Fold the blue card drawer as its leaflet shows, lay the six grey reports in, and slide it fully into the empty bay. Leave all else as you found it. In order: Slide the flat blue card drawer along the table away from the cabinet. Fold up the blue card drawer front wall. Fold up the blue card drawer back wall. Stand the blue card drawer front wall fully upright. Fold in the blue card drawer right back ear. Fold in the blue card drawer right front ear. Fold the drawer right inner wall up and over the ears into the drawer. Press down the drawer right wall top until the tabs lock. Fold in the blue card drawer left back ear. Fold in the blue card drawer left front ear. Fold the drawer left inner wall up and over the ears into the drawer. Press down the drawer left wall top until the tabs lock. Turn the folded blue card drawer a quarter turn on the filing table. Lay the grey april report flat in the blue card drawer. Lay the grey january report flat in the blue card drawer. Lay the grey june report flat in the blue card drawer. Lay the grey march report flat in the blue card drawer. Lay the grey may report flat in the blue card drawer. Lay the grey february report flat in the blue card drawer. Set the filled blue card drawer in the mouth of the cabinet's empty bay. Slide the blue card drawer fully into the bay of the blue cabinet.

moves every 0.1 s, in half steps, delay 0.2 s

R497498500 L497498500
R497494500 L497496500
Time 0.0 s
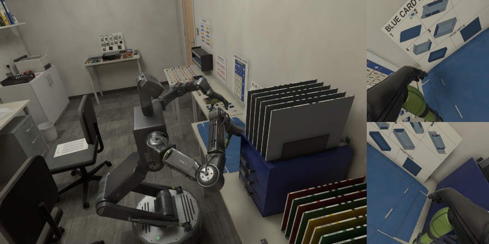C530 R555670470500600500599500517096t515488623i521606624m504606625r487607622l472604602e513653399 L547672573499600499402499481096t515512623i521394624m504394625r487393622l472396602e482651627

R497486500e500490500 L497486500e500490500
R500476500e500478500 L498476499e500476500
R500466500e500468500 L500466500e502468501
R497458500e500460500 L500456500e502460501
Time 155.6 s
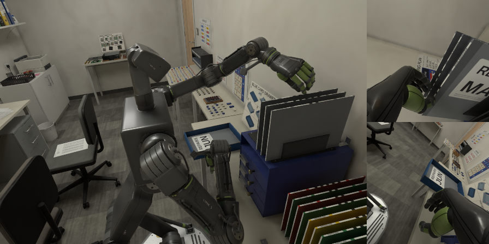C530 R518680442500600500486500599032t515523624i521570626m504571625r487571622l473573609e520665352 L599582425561578484484531594018t515470624i521437625m504437625r488436621l472434609e528589505

L497530498509500502500m500505500r500504500l500505500
L495514496513500503500t500498500i500503500m500505500r500504500l500505500
L496502495516500502500t500497500i500505500m500505500r500504500l500505500
L498498496519500502500m500505500r500504500l500505500
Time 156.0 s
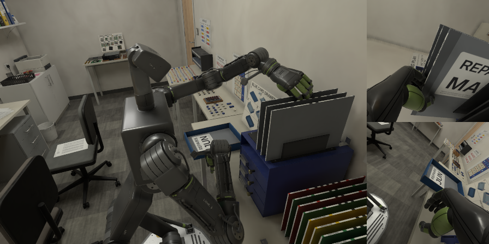C530 R518680442500600500486500599032t515523624i521570626m504571625r487571622l473573609e520665352 L600591424560579488484527595010t515466624i521441625m504441625r488440621l472438609e529594506

L498496499518500503500t500497500i500504500m500505500r500505500l500505500
L498498499515500504500t500502500i500505500m501500500r500505500l500505500
L498498499513500503500t500497499i500502499m500501499r500507500l500505500
L497498498513498503500t501490497i499504498m500501499r500505500
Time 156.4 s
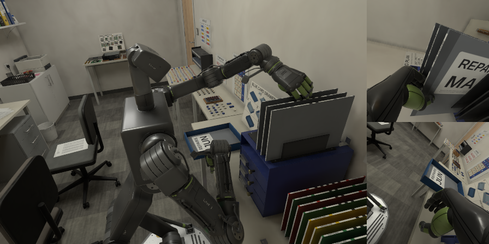C530 R518680442500600500486500599032t515523624i521570626m504571625r487571622l473573609e520665352 L600591424558581498484514598004t515465624i521446625m504446626r488444622l472444609e530589502

L497500498514500501500t501483495i499506497m500503499r500503499
L498500496513500503500t502483494i499506497m500503499r501504498
L498500496509500502500t501484494i500507497m501504498l500501500
Lt501484494i500508497
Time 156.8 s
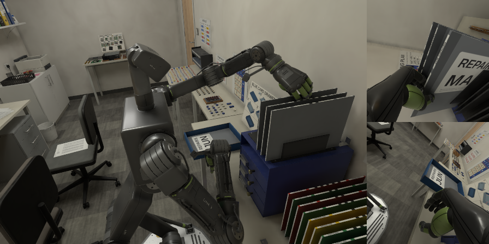C530 R518680442500600500486500599032t515523624i521570626m504571625r487571622l473573609e520665352 L600591425557582506483505598001t515463624i521448625m504447625r487447622l472449609e530585499

Ll500501500
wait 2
L496494495504500501500
L496478495
L496442495506500499500e494456475
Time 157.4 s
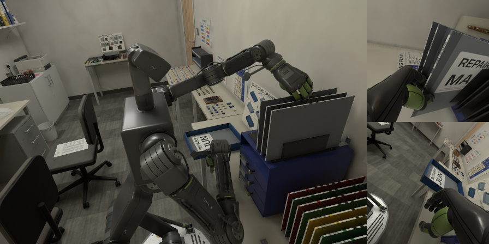C530 R518680442500600500486500599032t515523624i521570626m504571625r487571622l473573609e520665352 L600591425557582507483503599000t516463624i521448625m504448625r488448622l472450609e530584497

L495408496e490436464
L494396498
L492404507
L483432535
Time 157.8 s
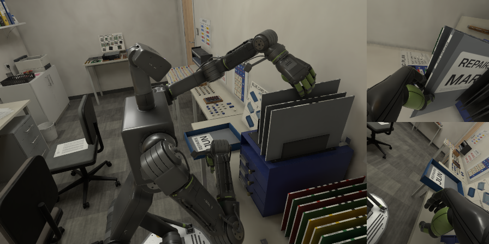C530 R519680441500600500486500599032t515523624i521570626m504571625r487571622l473573609e520665352 L600580424556582510483500599000t516463624i521448625m505448625r488448622l472450609e529576492

L470462565
L460486591
L456498603503500500500e477516591
L454502606e473518590
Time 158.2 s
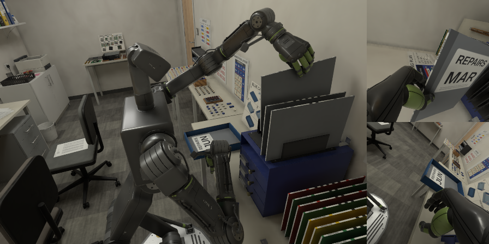C530 R518680441500600500486500599032t515523624i521570626m504571625r487571622l473573609e520665352 L597566430557582510483500599000t516463624i521447625m505448624r488450621l472450609e526568493

L450502600e470520585
L451504596502500501500t499484494i499509496r500501500e466522580
L454508596503498502500e465526571
L455516594503498502500e462530569
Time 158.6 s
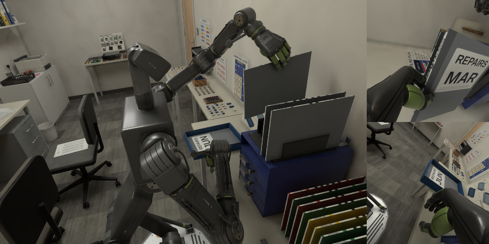C530 R518680442500600500486500599032t515523624i521570626m504571625r487571622l473573609e520665352 L587566453557581511483499599000t516463624i521447625m505448624r488450621l472450609e520573513

L454524589503500502500e456532567
L452534582503500502500e451536566
L450544575506500502500e451540560
L451556570506500502500e444546560
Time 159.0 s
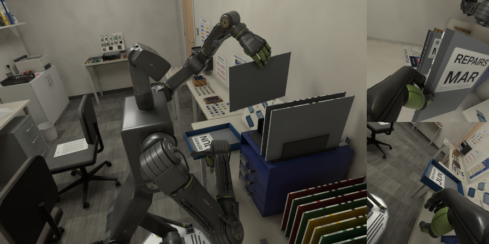C530 R518680442500600500486500599032t515523624i521570626m504571625r487571622l473573609e520665352 L577570475556582513483497598000t516462624i521447625m505448624r488450622l472450609e511579530

L451564563506500502500
L451568560506498502500
L450570558506498502500t498485495r500502499
L450572558506500502500
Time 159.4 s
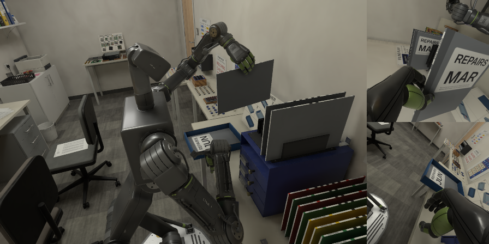C530 R518680442500600500486500599032t515523624i521570626m504571625r487571622l473573609e520665352 L567583491556581516483493598000t516462624i521447625m505448624r488450622l472450609e498590543

L452572559506500505500
L449572559506500505500
L449574559506500502500
L450572558506500502500
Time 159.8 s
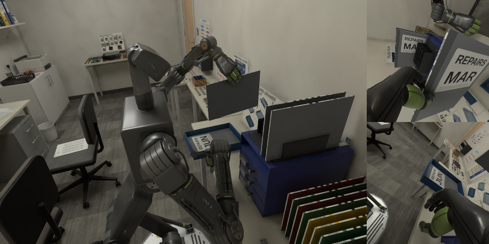C530 R518680442500600500486500599032t515523624i521570626m504571625r487571622l473573609e520665352 L556599505554581520482488598000t516462624i521447625m505448624r488450621l472450609e480599553

L450570558506498502500
L450572558506498502500
L450572558506500502500
L452572559506500502500
